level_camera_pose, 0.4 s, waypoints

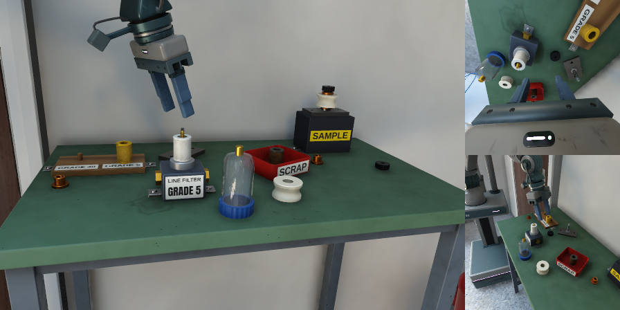R -92 124 630, 26 95 20, -64 2 77, 53. Camera 266, 1 32 95, 100 -5 0
R477531407526595520436502577053

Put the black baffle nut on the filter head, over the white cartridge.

R474545419503600502431501573053
